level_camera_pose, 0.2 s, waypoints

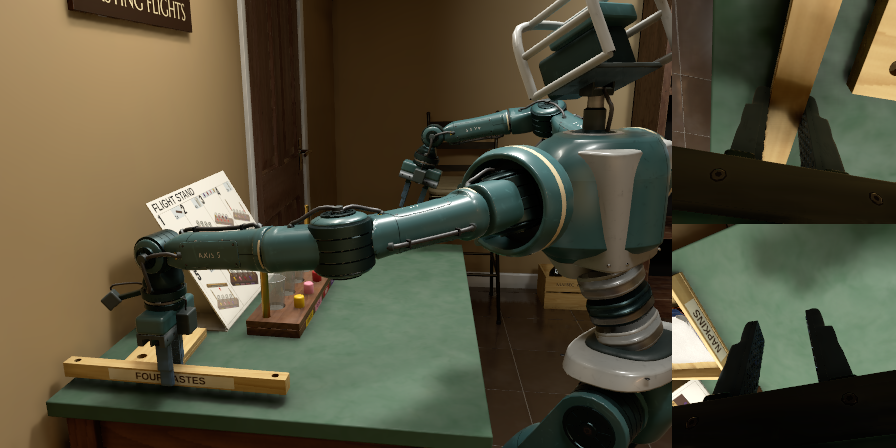R 204 350 1581, -30 95 7, 92 30 -25, 35. L -281 457 836, -1 100 0, 19 0 98, 23. Base. Camera 488, -1 25 97, 100 3 0
R551587645470595507592530475035 L430614459499600500519500598023 B500500500

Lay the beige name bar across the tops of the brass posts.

L430608459499600500520500598000
